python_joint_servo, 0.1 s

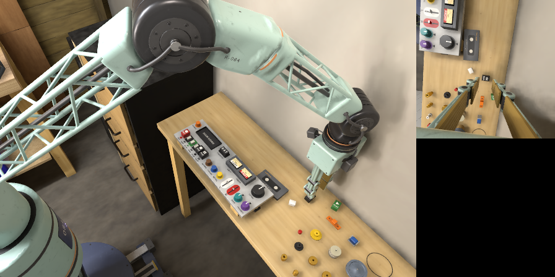R joints 25 52 78 0 50 64, 875 -388 88, 0 0 -100, 100 3 0, 41. Torso joints 164. Base. Camera 331 -625 947, 33 54 -78, 84 -55 -2
arm.servo_j([0.431, 0.910, 1.362, 0.003, 0.868, 1.109])
arm.gripper.move(0.041)
torso.move(0.164)
base.move(0.000, 0.000, 0.000)

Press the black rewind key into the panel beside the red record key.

arm.servo_j([0.431, 0.915, 1.363, 0.003, 0.861, 1.108])
